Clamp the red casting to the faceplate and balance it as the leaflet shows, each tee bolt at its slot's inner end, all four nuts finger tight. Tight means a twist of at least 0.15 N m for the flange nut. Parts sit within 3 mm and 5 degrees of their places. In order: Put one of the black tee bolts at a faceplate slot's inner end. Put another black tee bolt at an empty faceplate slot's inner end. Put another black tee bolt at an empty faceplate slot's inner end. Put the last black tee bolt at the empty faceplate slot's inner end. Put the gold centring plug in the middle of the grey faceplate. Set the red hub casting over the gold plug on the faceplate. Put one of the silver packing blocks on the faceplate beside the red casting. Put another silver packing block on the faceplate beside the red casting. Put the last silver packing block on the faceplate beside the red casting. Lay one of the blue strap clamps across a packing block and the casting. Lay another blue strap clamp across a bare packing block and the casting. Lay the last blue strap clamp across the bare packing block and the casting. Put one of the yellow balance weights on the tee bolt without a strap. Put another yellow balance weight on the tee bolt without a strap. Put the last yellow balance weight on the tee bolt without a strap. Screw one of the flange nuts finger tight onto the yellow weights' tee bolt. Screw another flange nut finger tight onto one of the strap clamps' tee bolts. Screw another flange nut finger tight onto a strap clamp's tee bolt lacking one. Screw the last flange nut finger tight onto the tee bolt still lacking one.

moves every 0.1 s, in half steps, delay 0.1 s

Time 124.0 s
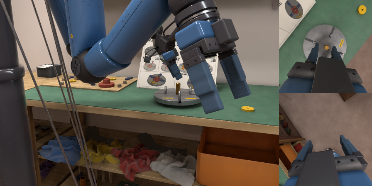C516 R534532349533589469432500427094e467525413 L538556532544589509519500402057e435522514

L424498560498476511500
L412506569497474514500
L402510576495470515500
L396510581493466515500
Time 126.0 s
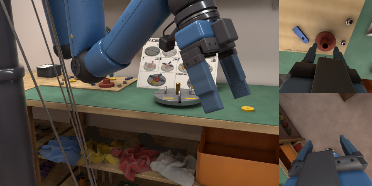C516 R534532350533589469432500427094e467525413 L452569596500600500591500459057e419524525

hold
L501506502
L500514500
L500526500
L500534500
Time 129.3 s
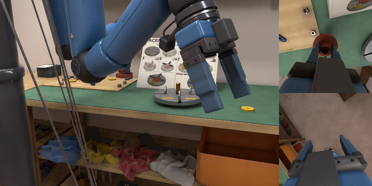C516 R534532350533589469432500427094e467525413 L483558572503600503571500429041e425524520

L604472419502534495500
L606474418501534497500
L606476418499534498500
L607476420498534501500
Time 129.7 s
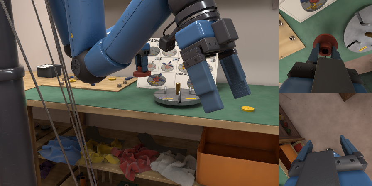C516 R534532350533589469432500427094e467525413 L507554554506600503550500413041e437521520

L605478421499534503500
L601480422499532503500
L593484427499530503500
L580490439499526503500
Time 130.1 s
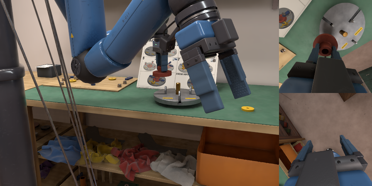C516 R535532350533589469432500427094e467525413 L529551537504600501527500404041e454515519

L561498452499520503500
L536510472499512503500
L516516490499506503500
L506512498
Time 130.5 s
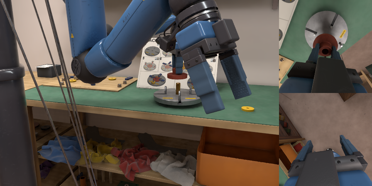C516 R535532350533589469432500427094e467525413 L540554528501600500515500401041e462510517

hold
L500494500
L500494500
hold
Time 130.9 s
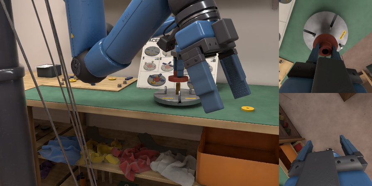C516 R534532350533589469432500427094e467525413 L541555528500600499514499401041e462510517

hold
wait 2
L497492499
hold
L497492499
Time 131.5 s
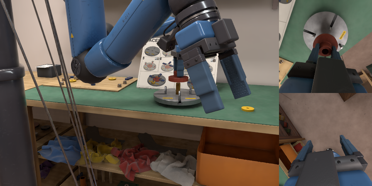C516 R535532350533589469432500427094e467525413 L541555528500600500514499401041e462510517

hold
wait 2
L500500500
L499506498
L499508498
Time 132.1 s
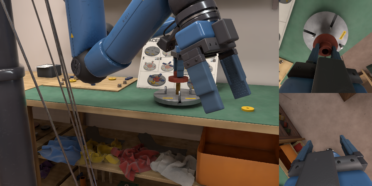C516 R535532350533589469432500427094e467525413 L541557528500600500514499401041e462510517

L497506499
L498504501
L498502501
L499498498
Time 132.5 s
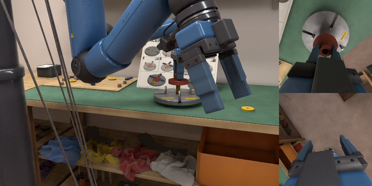C516 R535532350533589469432500427094e467525413 L541559528500600500514499401041e462510517

hold
hold
hold
L498500501
L498510501
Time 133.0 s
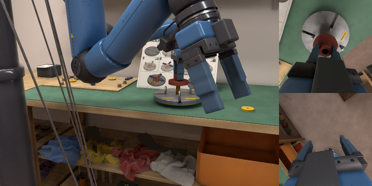C516 R535532350533589469432500427094e467525413 L541560528500600500514499401041e462510517

L497522499
L497530499
L497532499
L499530498
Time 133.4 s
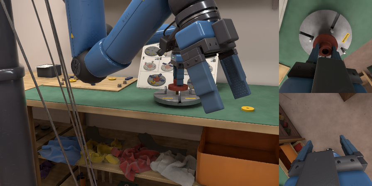C516 R535532350533589469432500427094e467525413 L541567528500600500514499401041e461511517

L499520498
L500508500
L498500501
hold
